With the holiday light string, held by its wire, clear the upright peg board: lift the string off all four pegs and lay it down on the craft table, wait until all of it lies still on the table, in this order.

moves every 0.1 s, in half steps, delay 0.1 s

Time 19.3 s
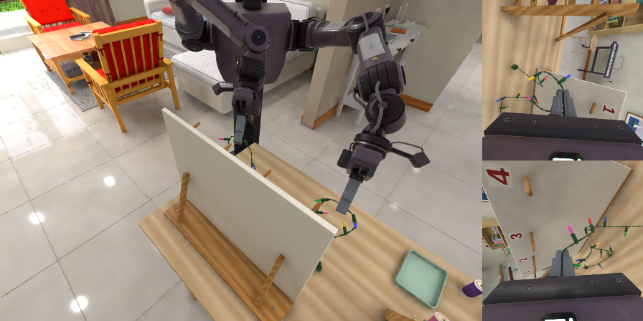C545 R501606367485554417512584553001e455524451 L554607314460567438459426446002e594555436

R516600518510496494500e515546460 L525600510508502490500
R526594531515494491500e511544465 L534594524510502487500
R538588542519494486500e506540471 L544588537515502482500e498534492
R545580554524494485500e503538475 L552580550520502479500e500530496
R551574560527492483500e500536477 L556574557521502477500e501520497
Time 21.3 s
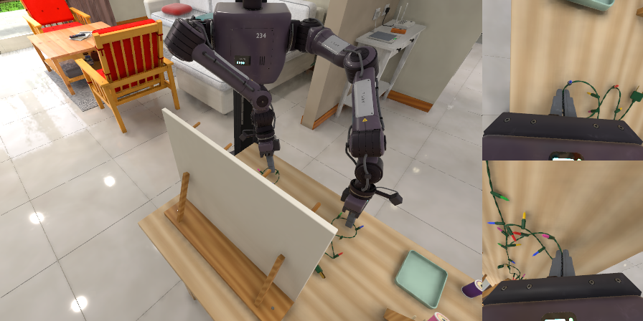C545 R534670402522589459523536591001e462559431 L591672346500597476433482428002e597577434

hold
hold
R498498501 L497496502
hold
hold
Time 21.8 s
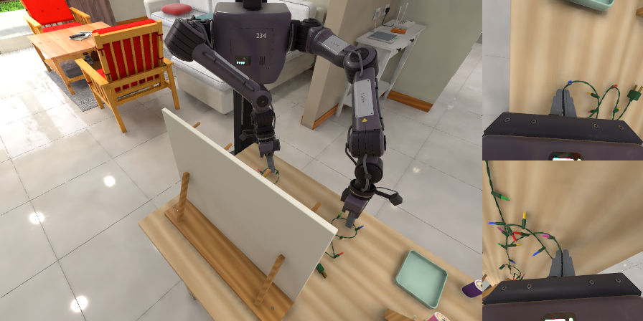C545 R534670402522589459523536591001e462559431 L591672346499597476433482428002e597578434

hold
R498498501500500500528 L500498504500500500528
hold
hold
hold
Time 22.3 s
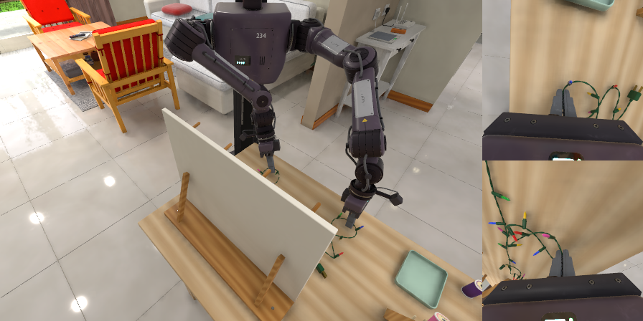C545 R534670402522589460523536591001e462559431 L591672346499597476433482428002e597578434

hold
hold
hold
hold
R499494503 L498492504
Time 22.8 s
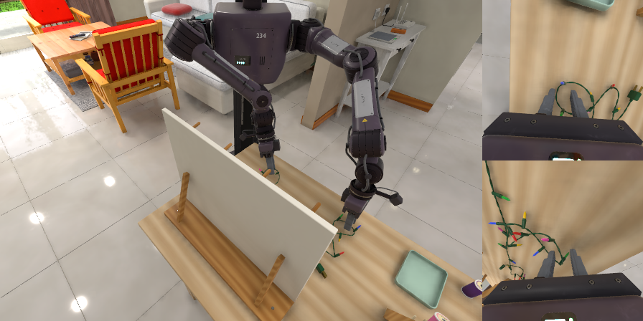C545 R534670402522589460523536591029e462559431 L591672346499597476433482428030e597578434

R498482504 L498482504
R497464502e494476506 L498464504
R498442501e490464511 L498440504
R499426503e485458514 L499422506
R498416504e483454518 L500412504
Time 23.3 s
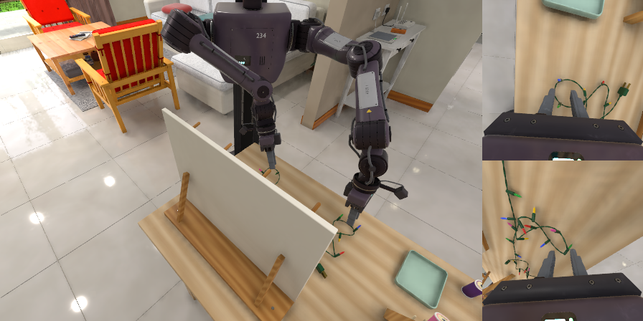C545 R534660402522589460523536591029e460553432 L591662346499597476433482428030e599573434

R498412501e479454520 L498412504
R498418501e482458520 L498418504
R498434501 L499432503
R498454501 L497454502
R498474501 L498474504
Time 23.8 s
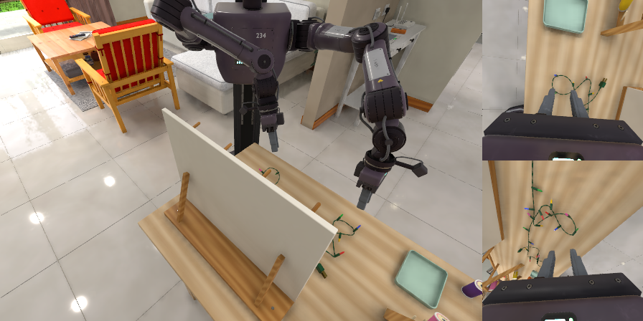C545 R534639402522589459523536591029e455541438 L591641346499597476433482428030e600562437

hold
hold
hold
L498498504
hold
